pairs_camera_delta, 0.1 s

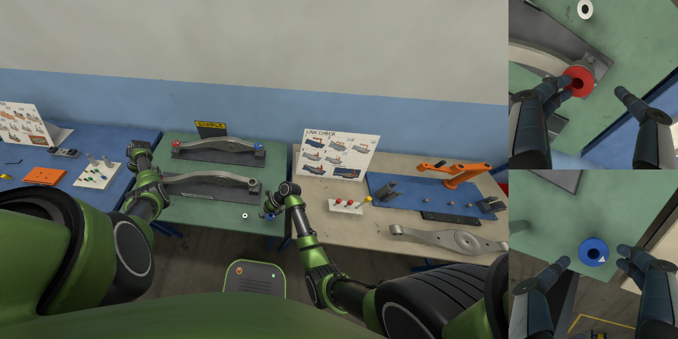R 87 236 901, 0 55 84, 92 -32 21, 67, tips 0 -43 146, 12 42 147, -12 42 147. L -584 43 961, 4 53 85, -94 31 -16, 62, tips 0 40 146, 12 -39 147, -12 -39 147. Base. Camera 956, 0 -55 -84

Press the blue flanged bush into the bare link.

R: position x=-1 y=+3 z=+5 rotation rx=-0.1 ry=+0.1 rz=-0.1 grip=-6 thumb thumb_x=+0 thumb_y=+5 thumb_z=+0 index index_x=+0 index_y=-4 index_z=+0 middle middle_x=+0 middle_y=-4 middle_z=+0 | L: position x=+1 y=+3 z=+3 rotation rx=-0.7 ry=-1.1 rz=+0.4 grip=+1 thumb thumb_x=+0 thumb_y=+0 thumb_z=+0 index index_x=+0 index_y=+1 index_z=+1 middle middle_x=+0 middle_y=-2 middle_z=+1 | base forward=+0 left=+0 turn_left=+0.0
